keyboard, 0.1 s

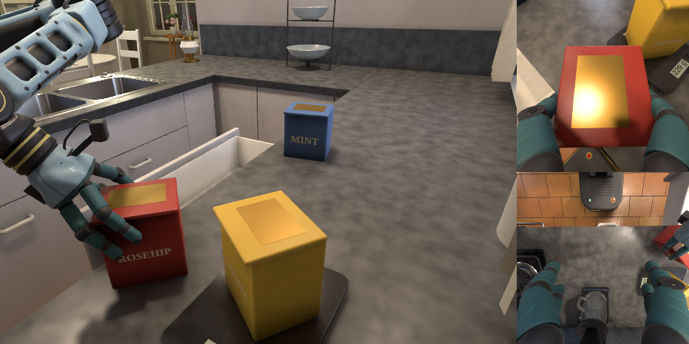R -323 87 160, 0 100 0, 52 0 85, 112, tips 19 -66 131, 19 66 131, -19 66 131, -19 -66 131. L -198 281 401, 60 79 14, 23 0 -97, 97, tips 19 59 132, 19 -54 132, -19 -54 133, -19 57 133. Camera 1283, -1 46 89, 100 2 0

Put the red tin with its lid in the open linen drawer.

L> x17 thumb -1 1 0 index 0 1 0 middle 0 2 0 ring 0 8 -1
